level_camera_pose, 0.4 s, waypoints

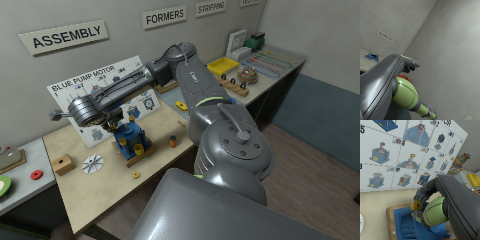R -269 465 420, -1 100 7, -7 -7 100, 16, tips 15 30 124, 23 61 125, 6 61 126, -10 43 56, -22 42 51. L -515 18 -209, -75 16 64, 66 29 70, 96, tips 15 12 123, 21 -106 124, 4 -106 125, -13 -107 122, -28 -104 102. Base. Head -65 45. Camera 1429, 0 71 70, 100 0 0
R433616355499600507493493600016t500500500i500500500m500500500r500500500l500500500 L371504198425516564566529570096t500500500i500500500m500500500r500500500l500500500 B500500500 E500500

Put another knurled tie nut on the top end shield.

R432616354504600506546492588001t502521493i498488496m500489496l501499501 L371505198
